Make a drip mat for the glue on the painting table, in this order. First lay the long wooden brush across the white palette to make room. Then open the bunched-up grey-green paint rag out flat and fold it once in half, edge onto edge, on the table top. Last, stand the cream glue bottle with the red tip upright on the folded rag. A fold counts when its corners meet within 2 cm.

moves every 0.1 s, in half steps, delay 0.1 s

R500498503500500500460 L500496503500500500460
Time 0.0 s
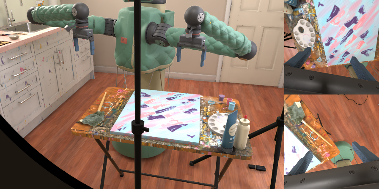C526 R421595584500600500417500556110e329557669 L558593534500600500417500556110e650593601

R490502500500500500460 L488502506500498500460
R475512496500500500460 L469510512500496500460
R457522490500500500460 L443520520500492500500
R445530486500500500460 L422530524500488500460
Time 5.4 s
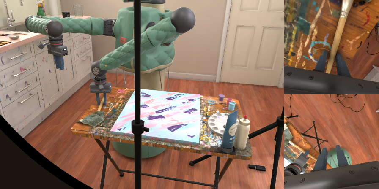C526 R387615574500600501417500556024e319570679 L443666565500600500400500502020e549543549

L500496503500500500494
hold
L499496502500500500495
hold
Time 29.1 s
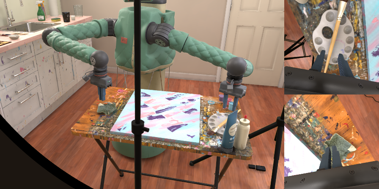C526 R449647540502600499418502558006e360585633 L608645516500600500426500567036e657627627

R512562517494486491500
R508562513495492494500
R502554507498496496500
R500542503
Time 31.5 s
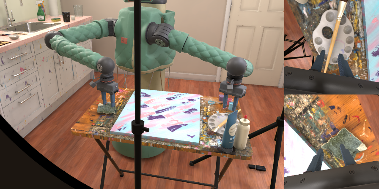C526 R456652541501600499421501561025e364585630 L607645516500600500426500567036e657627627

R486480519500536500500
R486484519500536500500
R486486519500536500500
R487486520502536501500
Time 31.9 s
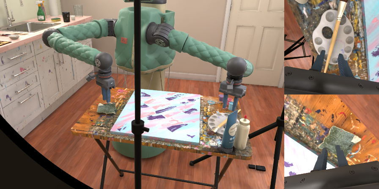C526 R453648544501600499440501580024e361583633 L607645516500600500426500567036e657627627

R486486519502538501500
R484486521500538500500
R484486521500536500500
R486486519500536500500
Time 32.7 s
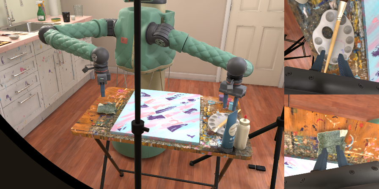C526 R447643551500600499488501599024e354580638 L607645516500600500426500567036e657627627

R493494510502516501500
R495494506
hold
hold
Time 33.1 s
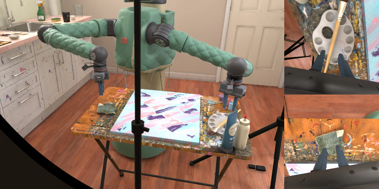C526 R446642553500600500498500600024e353579638 L607645516500600500426500567036e657627627

R500498503
R502500504498502499500
R503510512e508506493
R506524525
R511542538
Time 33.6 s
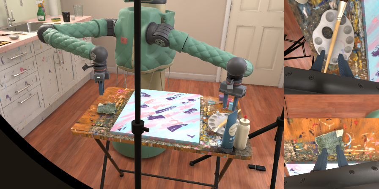C526 R447644554500600500499500600024e352580639 L607645516500600500426500567036e657627627

R517556548500502500500
R515560544
R510558533
R507550518
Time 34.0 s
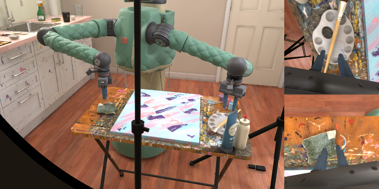C526 R450656562500600500500500600024e351586640 L607645516500600500426500567036e657627627

R502540507
R500532503
R499526504
R500514503
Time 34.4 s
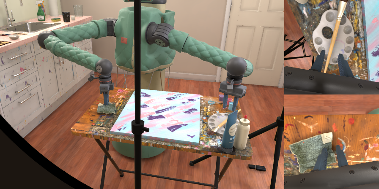C526 R450665564500600500500500600024e351591640 L607645516500600500426500567036e657627627

hold
R499500502500500500476
R499500502
hold
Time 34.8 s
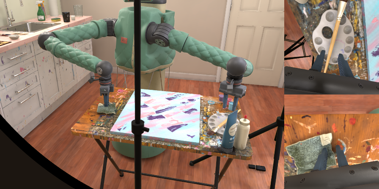C526 R450666564500600500500500600012e351591640 L607645516500600500426500567036e657627627

hold
R499498502
R500488493
R500474483
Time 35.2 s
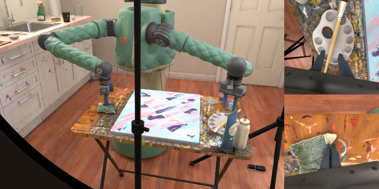C526 R450665563500600500500500600003e351591640 L607645516500600500426500567036e657627627

R501464476
R499460474504500501500
R499462474510500500500
R499466474516500499500
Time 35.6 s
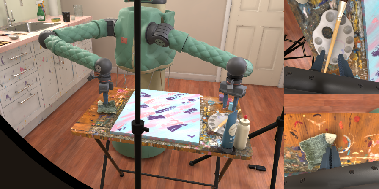C526 R450658557500600503500497600003e354587637 L607645516500600500426500567036e657627627

R499476474524500501500
R499484474532500501500
R500490477537500500500
R498492479537500500500
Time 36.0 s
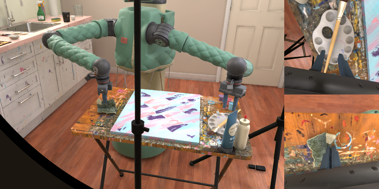C526 R450655552500597524500476597003e364588630 L607645516500600500426500567036e657627627

R499496482537500500500
R500498483537500500500e581502456
R500500483537500500500e589490454
R500498483537500500500e596490455 Le501490496
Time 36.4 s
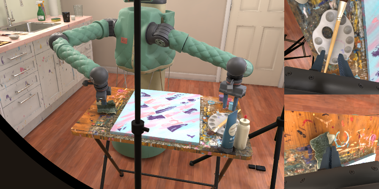C526 R450655547500587550500450587003e377588623 L607645516500600500426500567036e657627627

R499500484534500501500e597498458 Le500488493
R498500486529500502500e592504464
R499498492517500500500e565506476
hold
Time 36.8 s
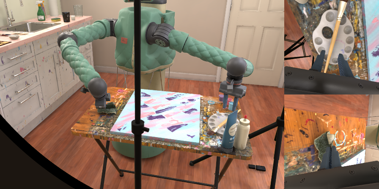C526 R450656544500575567500433575003e391586617 L607645516500600500426500567036e657626627

hold
hold
hold
R508504493500496500500
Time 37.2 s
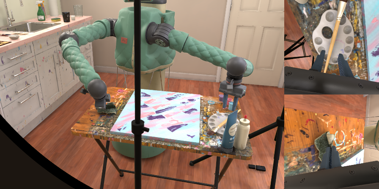C526 R450656544500575567500433575003e391586617 L607645516500600500426500567036e657626627

R515512484500492500500
R519520482500492500500
R514522485500494500500
R506520492
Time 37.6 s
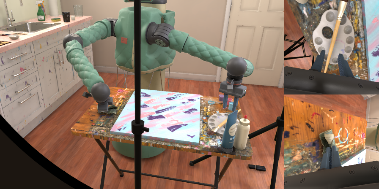C526 R453660540497574567497433574003e399589614 L607645516500600500426500567036e657626627

R502518497
R502510501
hold
R500498503
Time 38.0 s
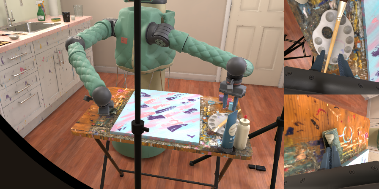C526 R454662539497574567496433574003e401591614 L607645516500600500426500567036e657626627

hold
hold
R496496502500502500500
R492496501500504500500
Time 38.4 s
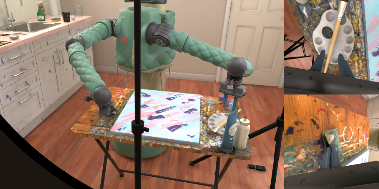C526 R454663539497574567497433574003e401591614 L607645516500600500426500567036e657626627

R489496502500506500500
R490496503500506500525
R495494506
R499490512
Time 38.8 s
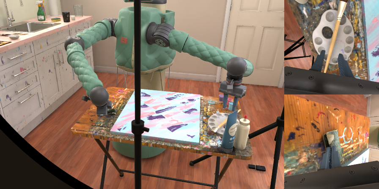C526 R452662539499574567499433574017e399591614 L607645516500600500426500567036e657626627

R500486513
R500490513
R500492510
R499492504
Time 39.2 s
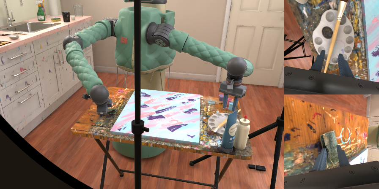C526 R452661541499574567499433574028e397590615 L607645516500600500426500567036e657626627

R499484492497500500500
R500474480493500500500
R499466484483500500500
R498464499471500498500
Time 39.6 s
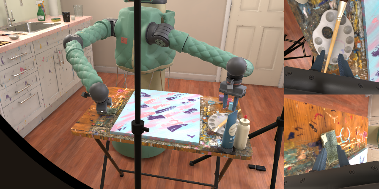C526 R452657538499578563499437578028e397586615 L607645516500600500426500567036e657626627

R496466509463500500500
R496468515463500500500
R496470515463502500500
R495472514461502498500
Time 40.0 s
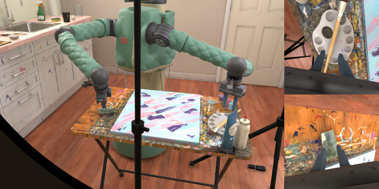C526 R451651540499592540499460592028e382575621 L607645517500600500426500567036e657626627

R490472513461500498500e448458529
R488470513463500500500
R486470512466500499500
R484476511468500499500
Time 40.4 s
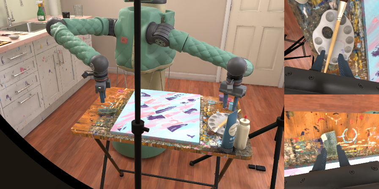C526 R449646542500599515499485599028e369565629 L607645516500600500426500567036e657626627

R486478509473500500500
R490484507481500498500
hold
R498494503496500499500
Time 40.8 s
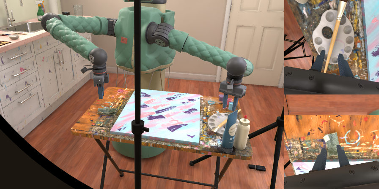C526 R447643543500600500499500600028e363561634 L607645516500600500426500567036e657626627

hold
R500496503500500500500
R499500502500500500479
R495516496
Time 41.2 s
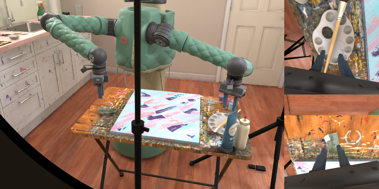C526 R447643543500600500499500600028e362561635 L607645516500600500426500567036e657626627

R490536493500500500500
R488550489
R487554488
R492552491
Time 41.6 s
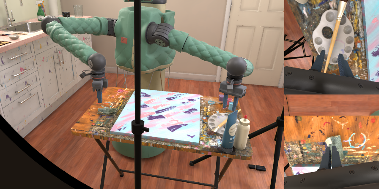C526 R445652540500600500499500600005e363567633 L607645516500600500426500567036e657626627

R495548494500500500500
R496538495e520526483
R498532493e519524484
R499526494
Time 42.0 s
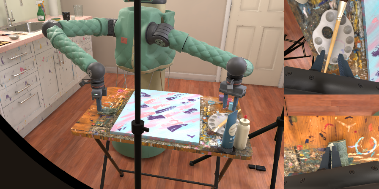C526 R444662539500600500499500600005e364572631 L607645516500600500426500567036e657626627

R501524496
R500514497
R500500500
R502478501
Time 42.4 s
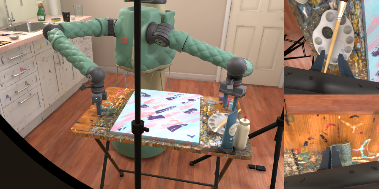C526 R444665537500600500499500600005e365574631 L607645516500600500426500567036e657626627

R508462503
R530454503
R556458505
R579476504
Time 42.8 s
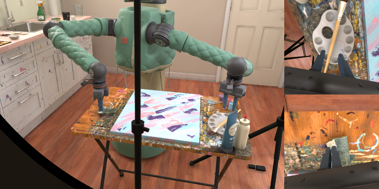C526 R451657538500600500499500600005e368570629 L607645517500600500426500567036e657626627

R580498503
R563520502
R530532500
R508534499
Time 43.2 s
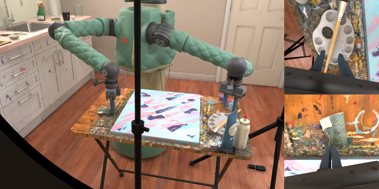C526 R463661537500600500499500600005e376573625 L607645516500600500426500567036e657626627

R503530500
R502516501
R500502503
R498476503
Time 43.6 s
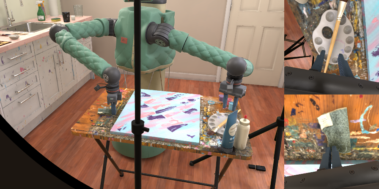C526 R464665537500600500499500600005e377575624 L607645516500600500426500567036e657626627

R494454505
R480430510e494462508
R464420515e480458517
R442420521
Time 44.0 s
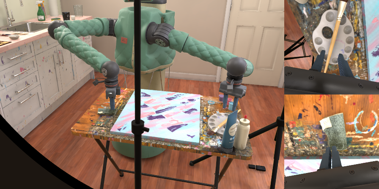C526 R460653539500600500499500600005e373567627 L607645516500600500426500567036e657626627

R431436526
R438454523
R456468515
R478482509
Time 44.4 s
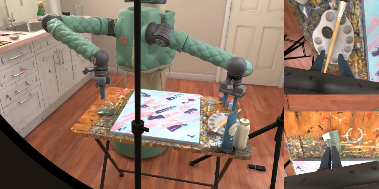C526 R448643543500600500499500600005e363562634 L607645517500600500426500567036e657626627

hold
L500496503
hold
hold
hold
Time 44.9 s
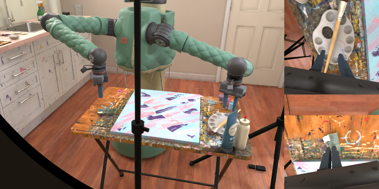C526 R447643543500600500499500600005e362561635 L607645516500600500426500567036e657626627

R498514503
R492534504 L499496502
R486558505
R484570505
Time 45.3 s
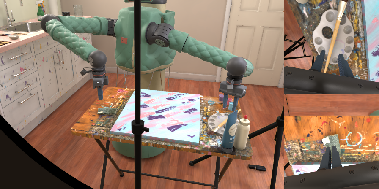C526 R445649543500600500499500600005e362565634 L607645516500600500426500567036e657626627

R488570506
R492556507
R496542505e512528487
R499530504
